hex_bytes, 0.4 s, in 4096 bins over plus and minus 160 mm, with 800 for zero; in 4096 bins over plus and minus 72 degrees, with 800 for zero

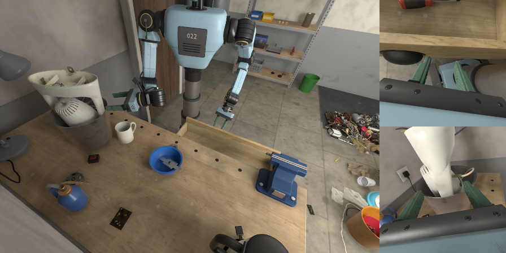R -322 464 619, -99 14 0, -1 0 100, 84. L 232 799 825, -35 82 -45, -79 0 61, 48. Camera 882, 3 70 72, 100 -5 0

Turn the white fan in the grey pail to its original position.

8027FD84C7F27F97FE3BF80B80180D800800800EC9
